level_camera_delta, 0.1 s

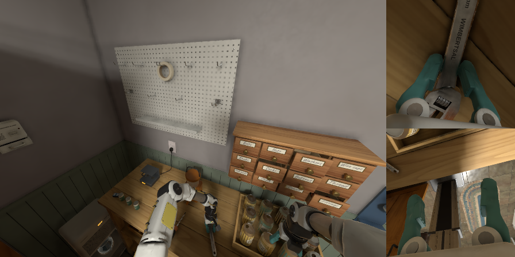R 350 619 232, 0 100 0, 90 0 -43, 72. L 107 903 414, 2 95 -31, -100 0 -7, 21. Camera 921, 0 46 89, 100 0 0

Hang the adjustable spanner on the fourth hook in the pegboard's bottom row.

R500500500 L499477500500500500479
